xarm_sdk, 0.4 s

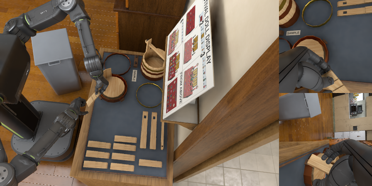R 423 -68 147, 53 31 -79, -46 89 4, 42, tips 13 12 105, 20 66 105, 5 67 106, -9 34 55, -18 33 50. L 480 11 174, -36 -45 -82, -67 -49 56, 2, tips 12 -31 105, 20 -45 106, 5 -46 105, -9 -35 47, -18 -36 43. Base. Camera 669 -495 1183, 2 46 -89, 99 8 6
right.set_servo_cartesian([422.6, -67.7, 146.6, 177.1, 37.4, -154.3])
right.set_gripper_position(438)
right.move_thumb(12.5, 12.5, 104.5)
right.move_index(19.9, 66.3, 105.4)
right.move_middle(5.2, 66.8, 105.7)
right.move_ring(-8.7, 34.0, 55.4)
right.move_little(-18.3, 33.3, 49.6)
left.set_servo_cartesian([480.3, 10.9, 174.0, 145.5, -7.5, -48.9])
left.set_gripper_position(25)
left.move_thumb(12.4, -30.7, 104.6)
left.move_index(20.1, -45.3, 105.8)
left.move_middle(4.7, -46.1, 105.2)
left.move_ring(-8.5, -35.2, 47.1)
left.move_little(-18.3, -35.5, 43.0)
base.move(0.0, 0.0, 0.0)

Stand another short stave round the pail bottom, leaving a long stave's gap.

right.set_servo_cartesian([464.3, -157.2, 123.9, 176.8, 14.4, -169.9])
right.set_gripper_position(413)
right.move_thumb(12.5, 13.1, 104.5)
right.move_index(19.9, 65.4, 105.4)
right.move_middle(5.2, 65.3, 105.2)
right.move_ring(-8.7, 34.1, 55.6)
right.move_little(-18.1, 33.3, 49.6)
left.set_servo_cartesian([492.9, 38.1, 188.8, 174.6, -11.2, -45.4])
left.set_gripper_position(0)
left.move_thumb(13.9, -44.6, 100.0)
left.move_index(18.2, -38.3, 102.7)
left.move_middle(4.4, -40.3, 102.6)
left.move_ring(-8.6, -35.5, 46.8)
left.move_little(-18.0, -35.5, 42.9)
base.move(-0.1, 0.0, 0.0)
